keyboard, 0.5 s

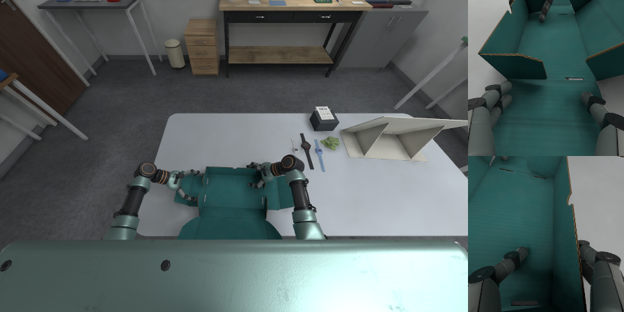R 77 714 334, -66 74 13, -4 -21 98, 53, tips 0 -37 145, 12 34 147, -12 34 147. L -181 719 286, 75 67 2, -4 7 -100, 106, tips 0 63 145, 12 -60 147, -12 -61 147. Base. Head 0 57. Camera 741, 0 84 54, 100 0 0

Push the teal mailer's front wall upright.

R> d1 f8 s4 k1 z8 index 0 1 0 L> f7 s1 i1 q1 x3 thumb 0 -1 0
